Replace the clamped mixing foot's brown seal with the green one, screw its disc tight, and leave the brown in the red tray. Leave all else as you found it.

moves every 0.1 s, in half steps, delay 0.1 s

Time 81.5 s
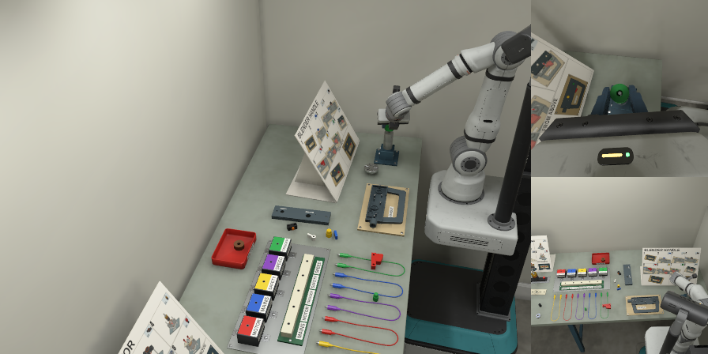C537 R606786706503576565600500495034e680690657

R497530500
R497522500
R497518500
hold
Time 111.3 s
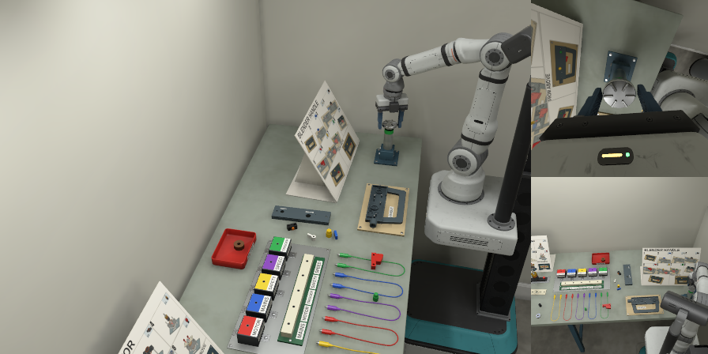C537 R606786704500600500600500503061e675689654

R500500500500556500460
R501500502500580500490
R501500502500598500490
R501500502500604500490
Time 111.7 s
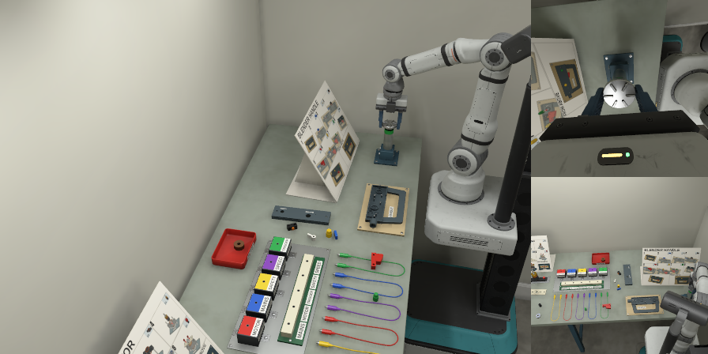C537 R606786704500600500591500458055e675689654

R501500502500606500500
R503500500500606500500
R503500500500606500500
R503500500499606498500
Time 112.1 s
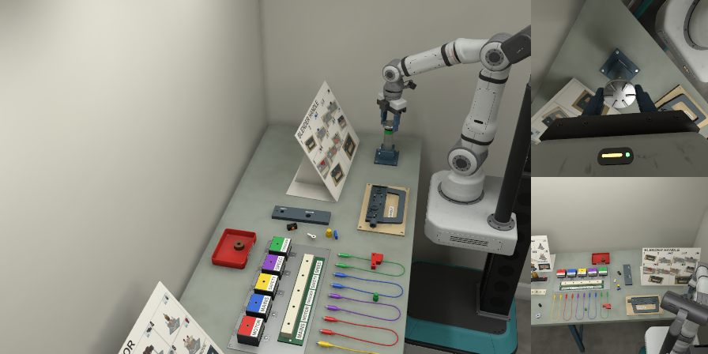C537 R606786704500600500535500406055e675689654

R503500500499606498500
R503500500499604498500
R502500499498604501500
R502500499498606501500
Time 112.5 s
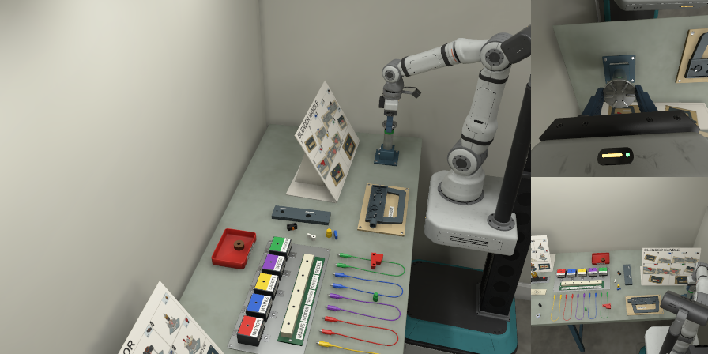C537 R606786705500600500460500408055e675689654

R502500499497606500500
R502500499497606500500
R502500499498606501500
R502500499498606501500
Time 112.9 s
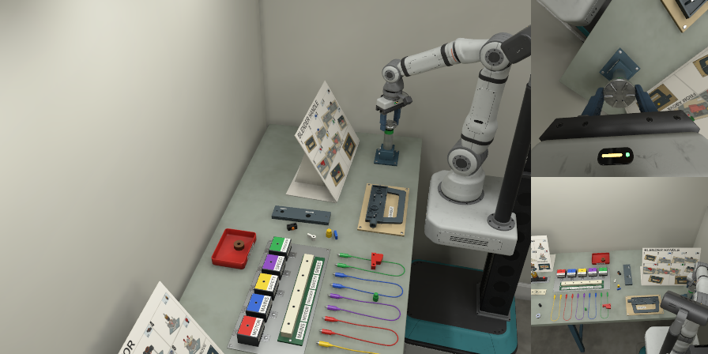C537 R606786705500600500407500463055e675689654

R502500499498606501500
R502500499498606501500
R500500497498606501500
R500500497498606501500
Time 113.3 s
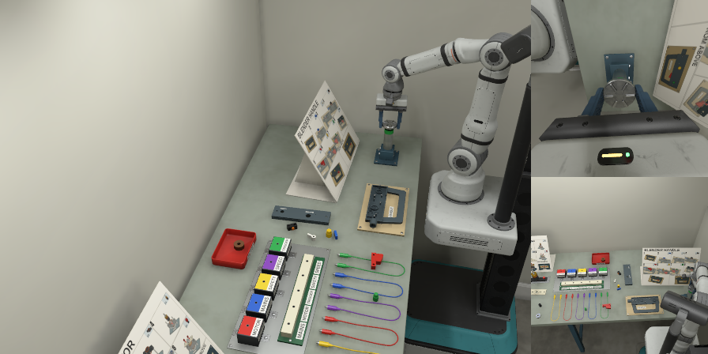C537 R606786705501600500408500539055e674689654

R500500497500606503500
R499500498500606503500
R499500498501606502500
R499500498500606500500
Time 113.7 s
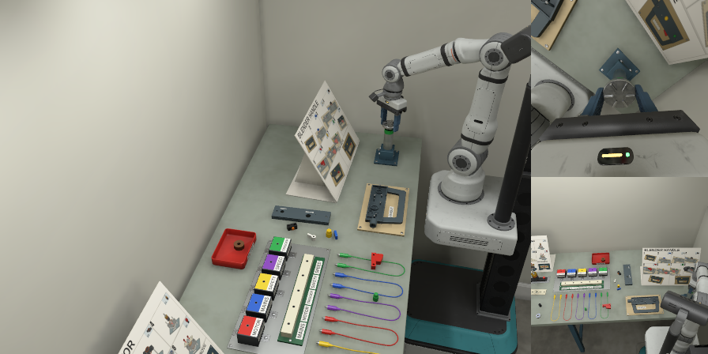C537 R606786705500600500462500592055e674689654

R500500500500602500500
R500500500500588500500
R500500500500568500500
R500500500500540500500
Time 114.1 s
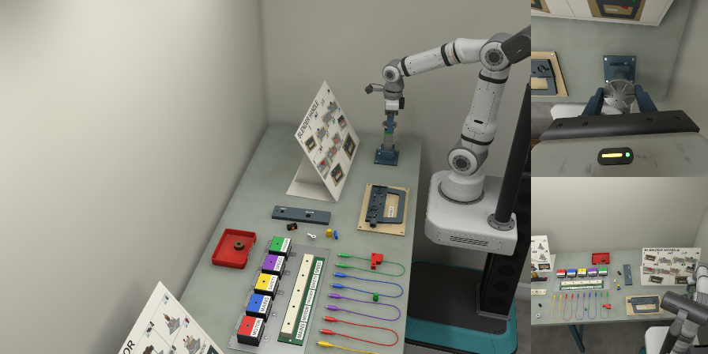C537 R606786704500600500529500596055e675689654

hold
hold
hold
R500500500500496500510
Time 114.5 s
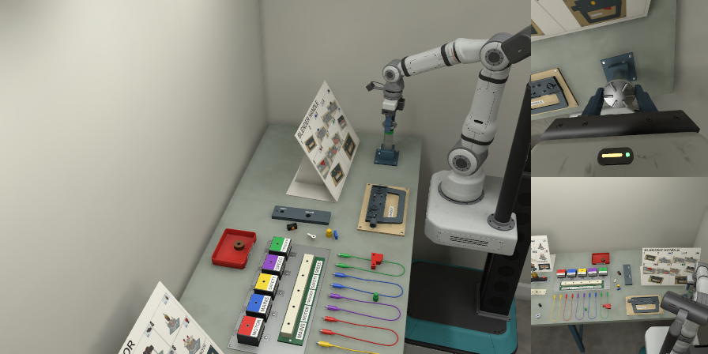C537 R606786704500600500540500592055e675689654

R500500500500488500509
R500500500500466500500
R500500500500444500500
R500500500500420500500
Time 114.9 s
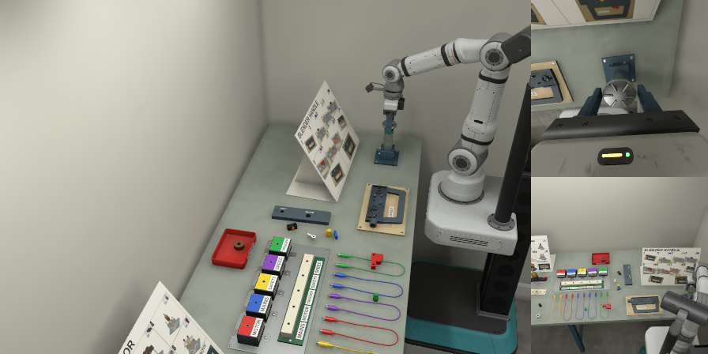C537 R606786704500600500517500598064e675689654

R500500500500402500500
R500500500501394502500
R500500500501394502500
R500498500500394500500
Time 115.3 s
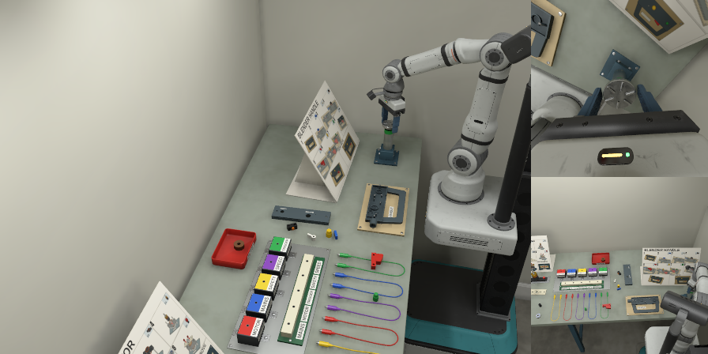C537 R606786704500600500446500584064e675689654

R500498500500394500500
R500500500500394500500
R500500500500392500500
R500500500500392500500
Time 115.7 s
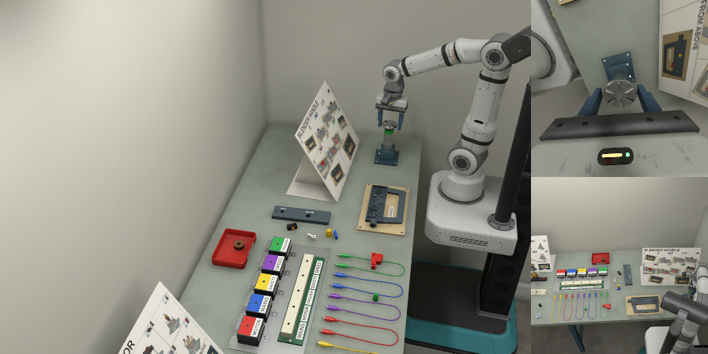C537 R606786704500600500402500521064e675689654

R500500500500394500500
R500500500500394500500
R500500500500392500500
R500500500500392500500
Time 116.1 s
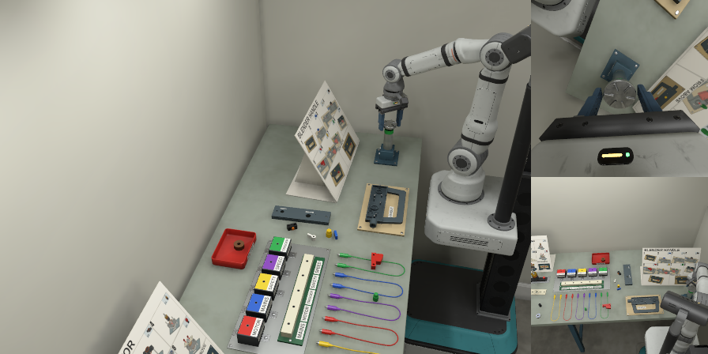C537 R606786704500600500416499446064e675689654

R500500500500394500500
R500500500501394502500
R500500500501394502500
R500498500502394499500
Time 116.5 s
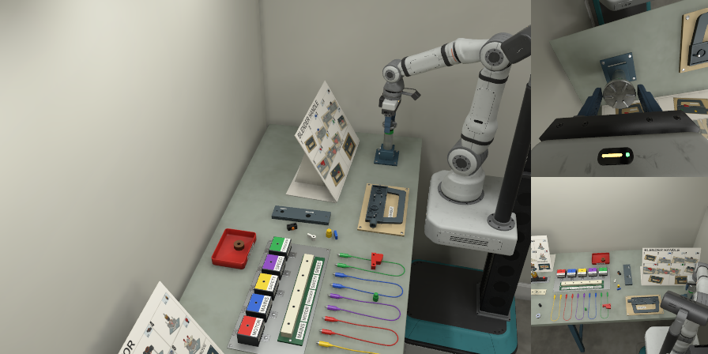C537 R606786704499600500478499402064e675689654

R500498500502392499500
R500500500500392500500
R500500500500394500500
R500500500500394500500
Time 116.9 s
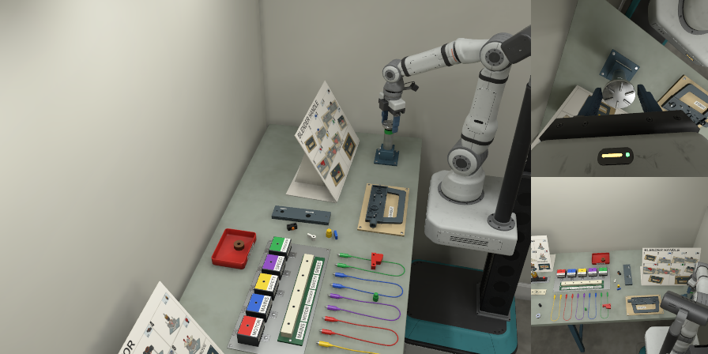C537 R606786704500600500554500416064e675689654

R500500500500394500500
R500500500500394500500
R500500500501396502500
R500500500501410502500
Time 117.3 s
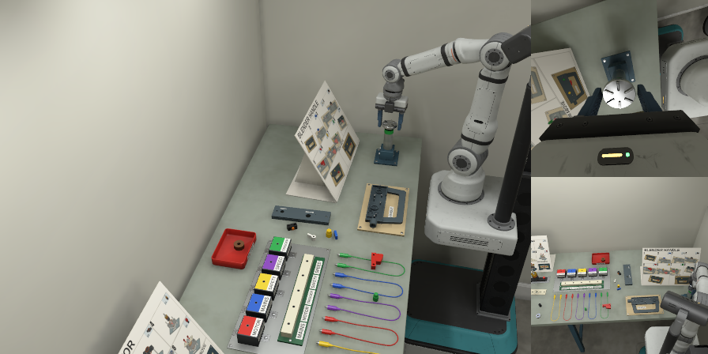C537 R606786704500600500597500477064e675689654

R500500500500430500500
R500500500500460500500
hold
hold
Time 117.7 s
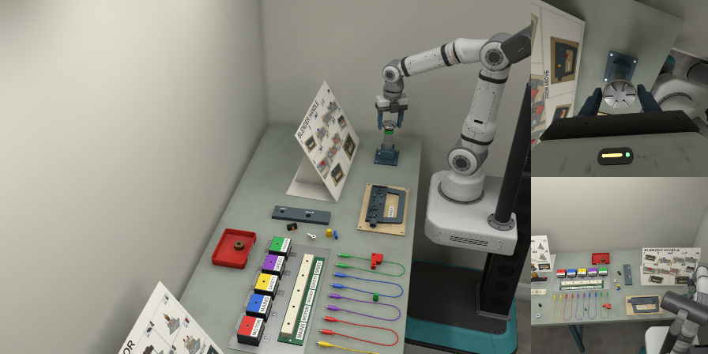C537 R606786704500600500599500511064e675689654

hold
R500500500500500500460
R500500500500500500460
R500498500500500500460
R498500501500500500460
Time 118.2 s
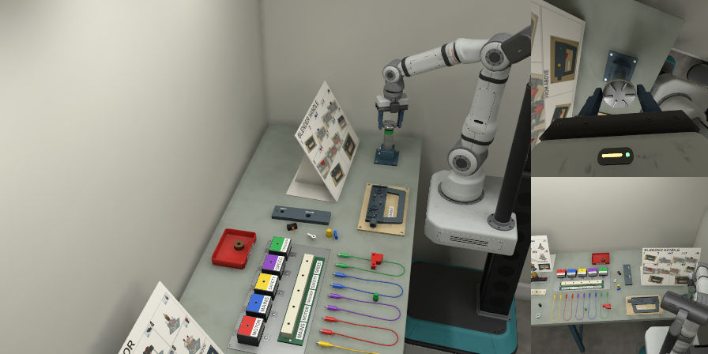C537 R606786704500600500599500510056e675689654

R501498502500500500490
R501498502500500500490
R501498502500500500490
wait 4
R501498502500524500500
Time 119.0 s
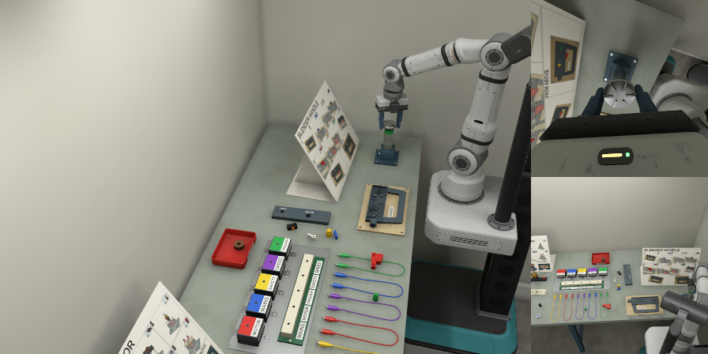C537 R606786704500600500599500511055e675689654

R501498502500550500500
R501498502500576500500
R501500502500594500500
R501500502500602500500
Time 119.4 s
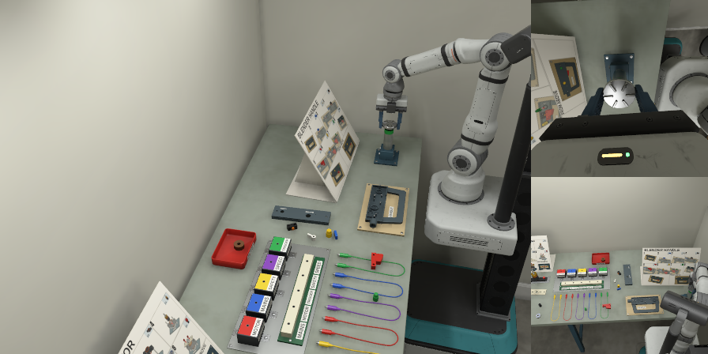C537 R606786704500600500592500461055e675689654

R501500502499604498500
R501500502499604498500
R503500500499604498500
R503500500497604500500
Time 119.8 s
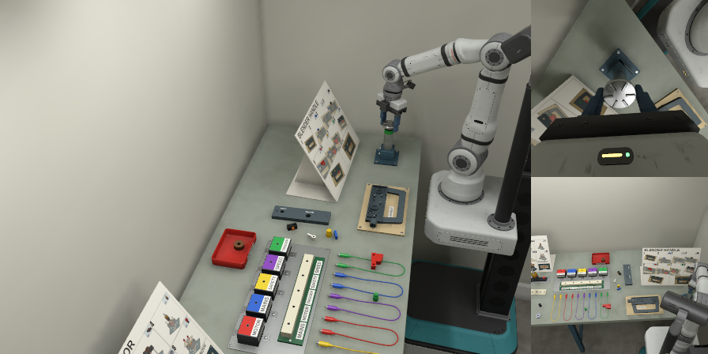C537 R606786704500600500541500409055e675689654

R503498500498604501500
R503500500497606500500
R503500500497606500500
R503500500497604500500
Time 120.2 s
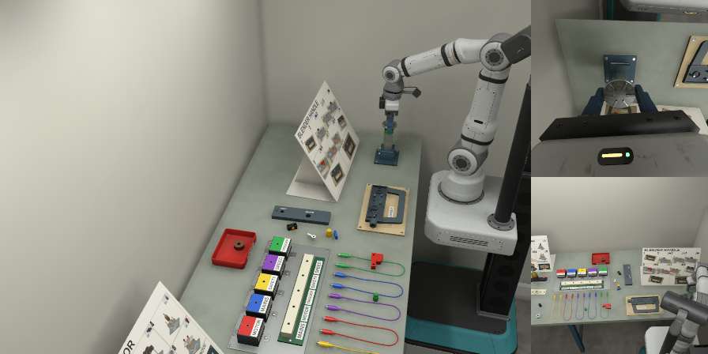C537 R606786705500600501467501406055e675689654

R502500499497604500500
R502500499497604500500
R502500499497604500500
R502500499498604501500
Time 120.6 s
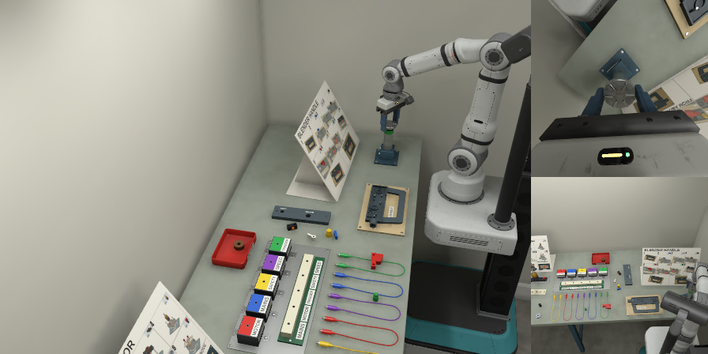C537 R606786705500600501411501454055e674689654

R502500499498604501500
R500500497498602501500
R500500497498602501500
R500500497498604501500
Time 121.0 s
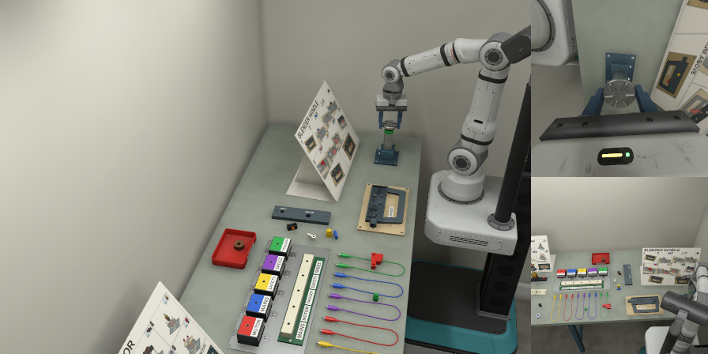C537 R606786705501600500404501528055e674689654

R500500497500602503500
R500500497500596503500
R499500498500588503500
R499500498501578502500
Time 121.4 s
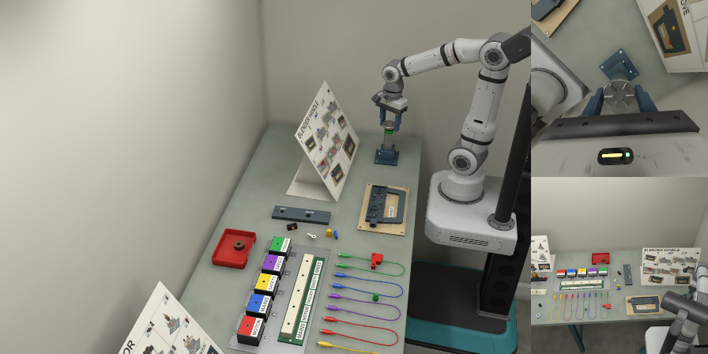C537 R606786705500600500443500582056e674689654

R499500498500570500500
R500498500500562500500
R502498499500556500500
R502500499500550500500
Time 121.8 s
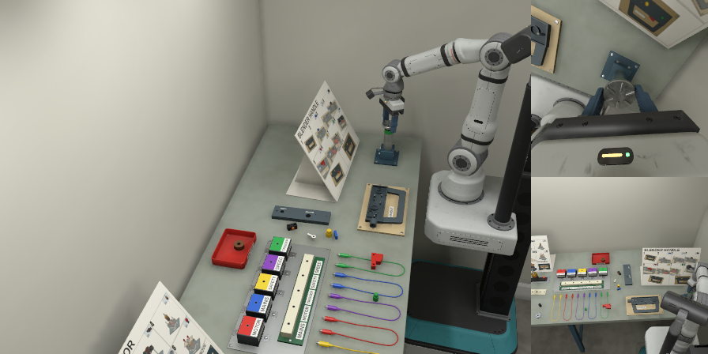C537 R606786704500600500481500598056e675689654

R502500499500542500500
R502500499500528500500
hold
hold
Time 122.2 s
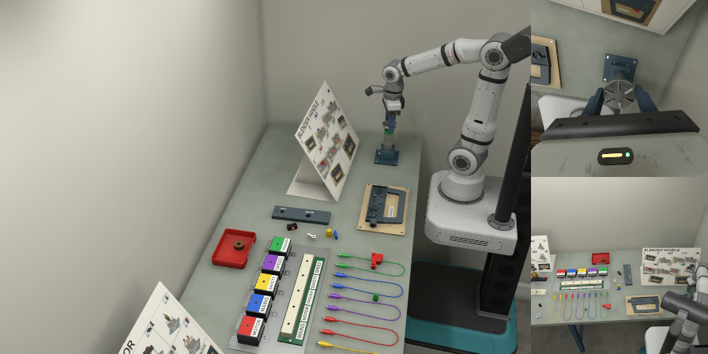C537 R606786704500600500500500600055e675689654

R502500499500532500500
R500500500500558500500
R500500500500558500500
R500498500500546500500
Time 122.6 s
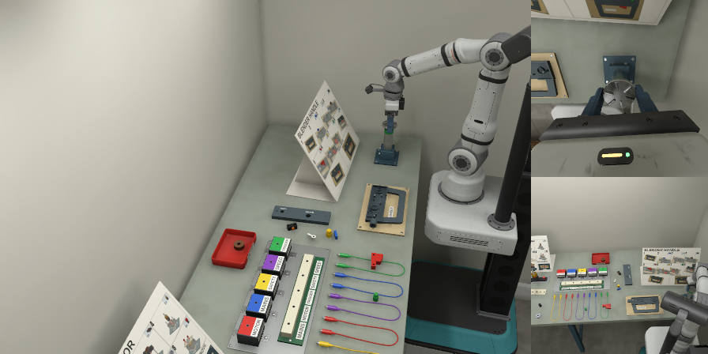C537 R606786704500600500527500596056e675689654

R500498500500528500500
hold
hold
hold
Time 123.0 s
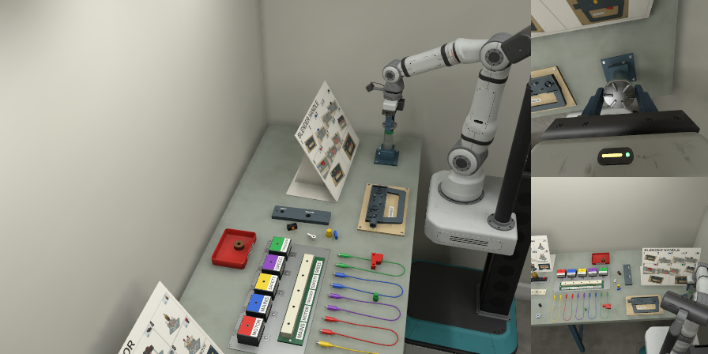C537 R606786704500600500537500593055e675689654

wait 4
R500498500500504500517
hold
hold
hold
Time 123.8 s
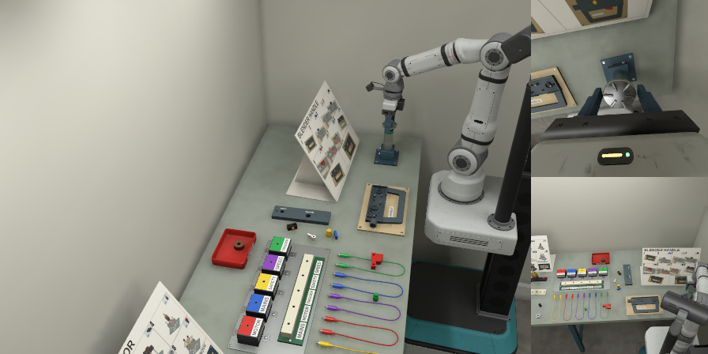C537 R606786704500600500538500592072e675689654

hold
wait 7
R500484500
R502466499
R507442496
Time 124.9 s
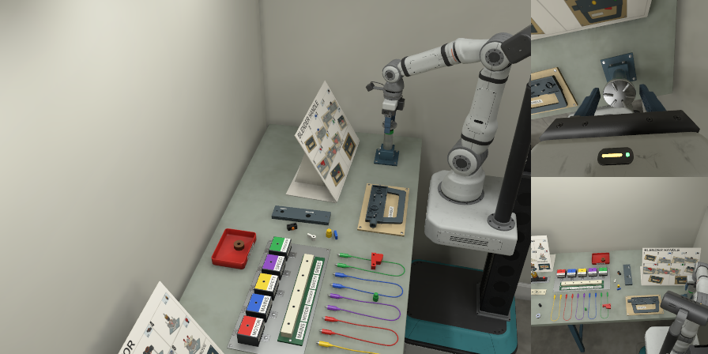C537 R606784704500600500538500592072e676690653

R513424491
R522418486
R527424482
R524442485
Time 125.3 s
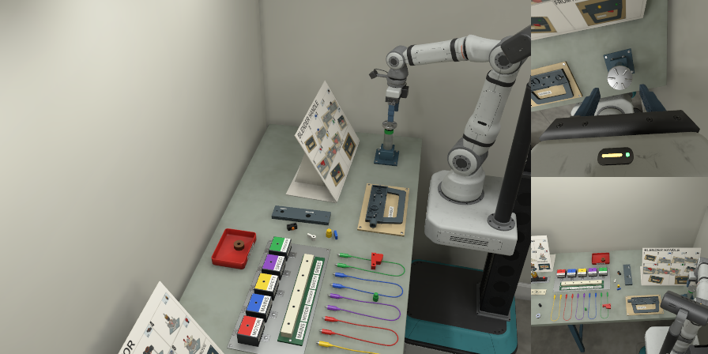C537 R610768702500600500538500592072e684691647

R515460490
R506480495
hold
R500500500
